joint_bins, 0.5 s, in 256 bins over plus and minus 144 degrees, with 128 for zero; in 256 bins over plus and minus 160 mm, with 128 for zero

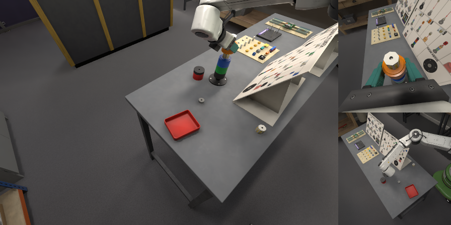R joints 58 99 -114 73 -125 86 112, 845 -416 193, -1 -80 -60, -100 1 0, 55. Torso joints 454. Base. Head -36 54. Camera 502 152 545, 48 -34 -81, -59 -81 0

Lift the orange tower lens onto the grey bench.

129 135 132 132 133 132 125 127 128 128 128 128 128 128
